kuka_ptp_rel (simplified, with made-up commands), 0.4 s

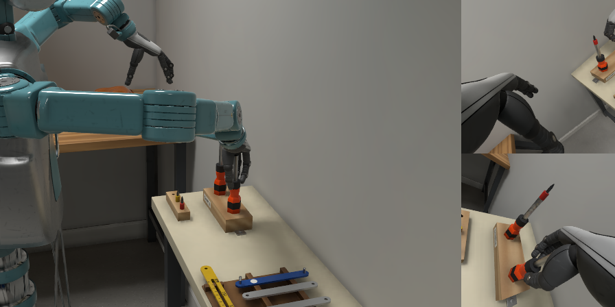R joints 102 36 -109 93 83 -38 17, 557 -104 120, 0 -1 -100, 70 71 -1, 31, tips 15 24 124, 24 70 125, 6 70 125. L joints 126 67 -97 135 78 -82 69, 420 246 292, 0 0 -100, -100 0 0, 96, tips 15 12 123, 21 -106 124, 4 -106 125. Torso joints 320. Base. Camera 91 -1351 705, 32 88 -36, 94 -33 3

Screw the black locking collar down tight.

R: PTP_REL {A1 -13.03, A2 -4.06, A3 20.61, A4 -17.62, A5 22.10, A6 -19.85, A7 -56.19}
R: GRIP(30.9)
L: PTP_REL {A1 -0.02, A2 0.06, A3 -0.02, A4 -0.04, A5 -0.01, A6 0.05, A7 -0.08}
